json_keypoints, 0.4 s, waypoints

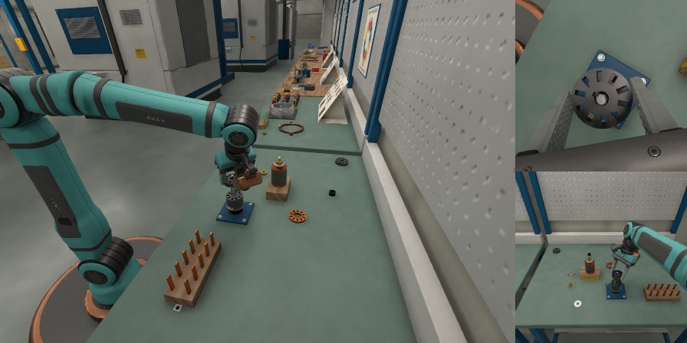R 472 270 150, -35 24 -91, 57 82 -1, 59. Camera 829 -254 555, -38 76 -52, 90 43 -3
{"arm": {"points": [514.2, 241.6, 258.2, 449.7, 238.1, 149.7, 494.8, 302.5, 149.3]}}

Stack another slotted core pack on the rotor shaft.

{"arm": {"points": [514.3, 241.2, 213.6, 452.2, 241.0, 105.1, 492.7, 298.8, 104.7]}}
